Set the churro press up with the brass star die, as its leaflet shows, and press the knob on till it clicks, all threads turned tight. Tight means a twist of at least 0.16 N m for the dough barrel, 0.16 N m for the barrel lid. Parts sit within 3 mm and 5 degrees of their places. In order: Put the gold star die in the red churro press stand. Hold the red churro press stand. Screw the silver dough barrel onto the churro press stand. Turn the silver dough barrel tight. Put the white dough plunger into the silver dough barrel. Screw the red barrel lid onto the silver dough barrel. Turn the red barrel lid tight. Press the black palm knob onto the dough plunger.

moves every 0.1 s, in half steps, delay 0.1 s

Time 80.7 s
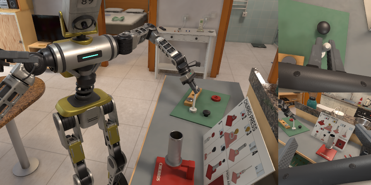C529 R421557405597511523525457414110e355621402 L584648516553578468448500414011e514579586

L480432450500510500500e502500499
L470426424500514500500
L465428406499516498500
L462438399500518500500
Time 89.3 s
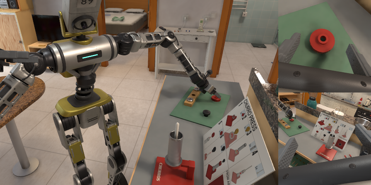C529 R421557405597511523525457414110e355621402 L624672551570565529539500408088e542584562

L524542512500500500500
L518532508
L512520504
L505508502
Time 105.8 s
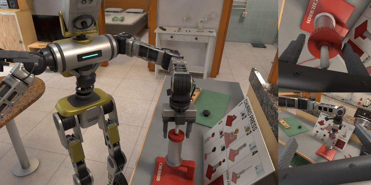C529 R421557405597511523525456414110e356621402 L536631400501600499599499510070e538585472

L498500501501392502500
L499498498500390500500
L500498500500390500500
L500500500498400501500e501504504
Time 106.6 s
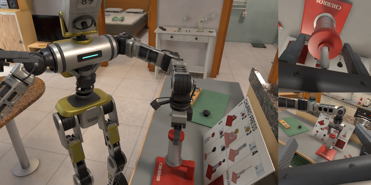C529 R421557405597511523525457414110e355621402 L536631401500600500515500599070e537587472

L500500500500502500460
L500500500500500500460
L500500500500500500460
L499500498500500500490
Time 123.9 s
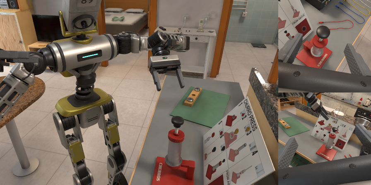C529 R421557405597511523525457414110e356621402 L531591420521559422403500474080e555579522

hold
hold
hold
hold
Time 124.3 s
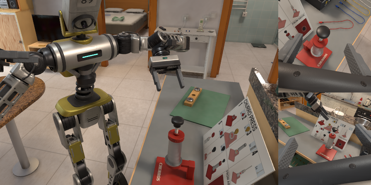C529 R421557405597511523525457414110e356621402 L531591420521559422403500474080e555579522

done
